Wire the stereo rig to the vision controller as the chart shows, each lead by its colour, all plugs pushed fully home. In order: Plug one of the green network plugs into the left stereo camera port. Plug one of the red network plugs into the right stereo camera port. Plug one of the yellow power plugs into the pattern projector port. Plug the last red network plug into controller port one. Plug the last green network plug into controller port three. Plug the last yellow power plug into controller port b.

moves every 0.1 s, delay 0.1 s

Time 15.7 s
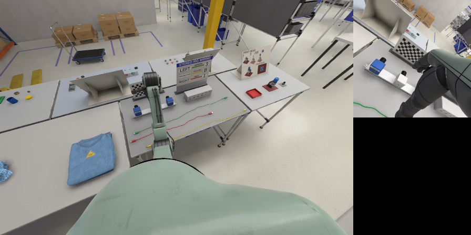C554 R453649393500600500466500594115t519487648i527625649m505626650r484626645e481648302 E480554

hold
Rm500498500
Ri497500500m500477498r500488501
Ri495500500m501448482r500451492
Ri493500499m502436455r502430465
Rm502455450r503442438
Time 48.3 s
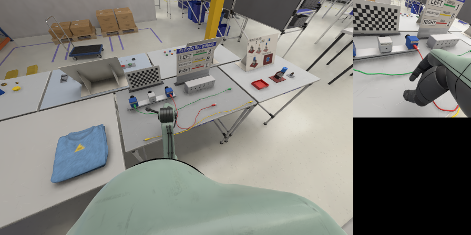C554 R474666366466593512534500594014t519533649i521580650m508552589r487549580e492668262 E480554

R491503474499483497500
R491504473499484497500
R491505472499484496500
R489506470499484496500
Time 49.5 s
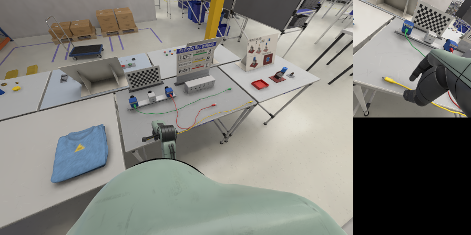C554 R464675335478598495478500598014t519533649i521580650m508552589r487549580e494670240 E480554

hold
R493502500499500500500
R484504501499499500500
R476509501499498500500
R472513501499497500500
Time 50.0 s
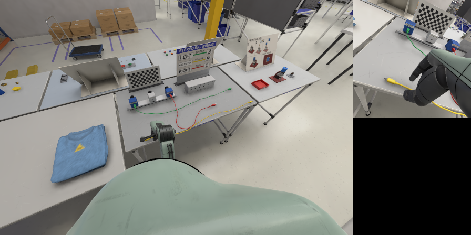C554 R461676335478597494478501597014t519533649i521580650m508552589r487549580e494670240 E480554

R476517501499498500500
R483518501499499500500
R490516500
R495514499
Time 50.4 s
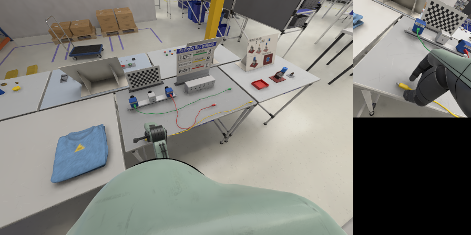C554 R451683336479597492475503597014t519533649i521580650m508552589r487549580e494670240 E480554

R499510500
R500506500
hold
R500504500i499501500
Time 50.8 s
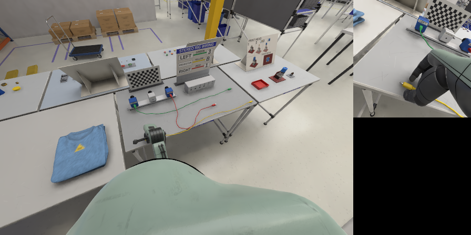C554 R449687336479597492474502597013t519533649i521579650m508552589r487549580e494670239 E480554

Rt500504500i500497500
Rt500505500i500496500
Rt500506500
Rt500505500i500495500
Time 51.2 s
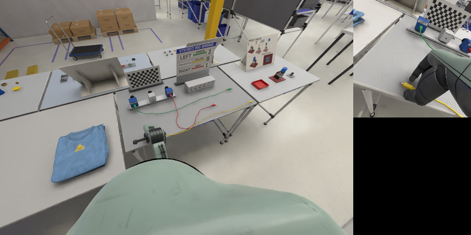C554 R449686336479597492474502597011t519535649i521578650m508552589r487549580e494670239 E480554

Rt500505500i501495500
Rt500505500i501494500
Rt500505500i501493500
Rt500505500i501492500
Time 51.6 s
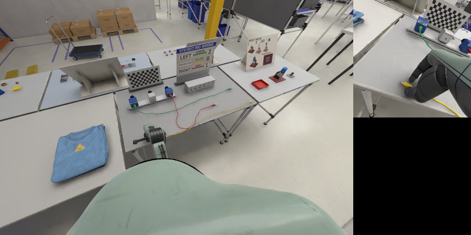C554 R449686336478597493475501597004t520541649i521576651m508552589r487549580e494670238 E480554

Rt500505500i501491499
Rt500505500i501489499
Rt500504498i501490497
Rt501511496i502484495m500500497r500500497
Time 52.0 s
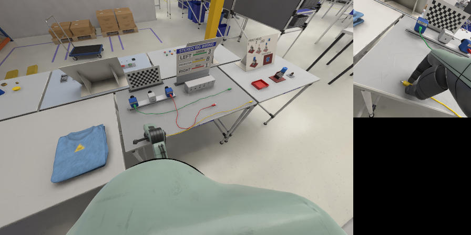C554 R449686336478597493475501597000t520545650i521572652m508552589r487549580e494670238 E480554

Rt502518493i504478492m500500496
Rt502520493i504479492r500500496
Ri504478492m500500496r500500497
Rm500500496r500500497
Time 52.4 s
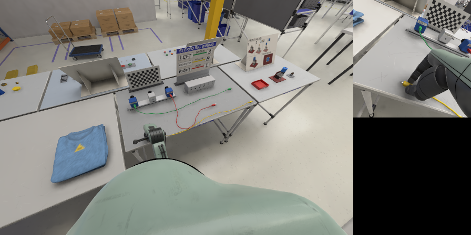C554 R449686336478597493475501597000t519546649i522570652m508552586r487549576e494670238 E480554

Rm500500496r500500497
Rm500500496r500501497
hold
R499500500t504519493m500500496r500501497
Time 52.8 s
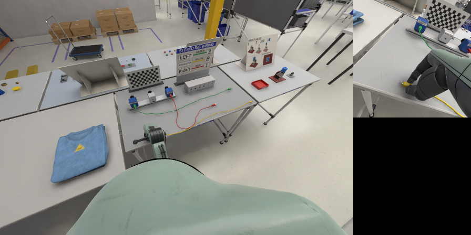C554 R449686336479597493475501597000t518546649i523570652m508553580r487549572e494670238 E480554

R498493503
R498484509499503500500t504516495i501481493m500501498r500501497
R500477514500508500500t504511497i501486496m500502498
R501476517500512500500t504510497i501487496r500501498
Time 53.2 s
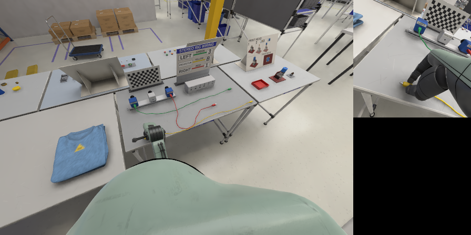C554 R449683338479597492477503597000t519546649i522570651m508553577r486550569e494670242 E480554

R502479519500515500500t504513496i502486496r500501499
R504483520500517500500t503515495i502484494
R504486520500517499500t503517494i503482494
R504488520500517499500t503519493i503481493
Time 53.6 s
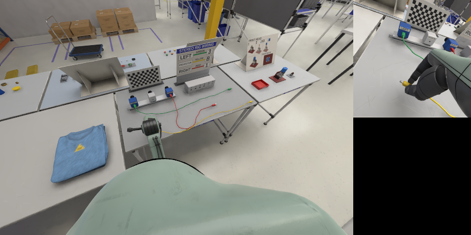C554 R450674346477597497498502600000t520545649i521570651m508555575r486552567e490669252 E480554

R504490520500517500500t503520493i504479493
R504492519501517500500i504479492
R505494519501517499500
R505495519500517499500
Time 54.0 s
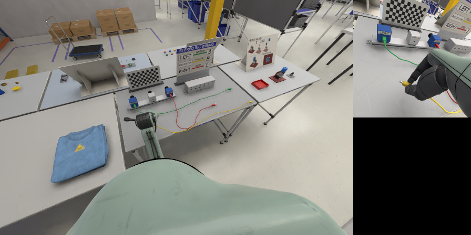C554 R452669355477597503525502597000t520545649i523570652m508555575r486552567e486668260 E480554

R504495519500518500500
R505496519501518500500
R505497519501517499500
R504498519500517499500
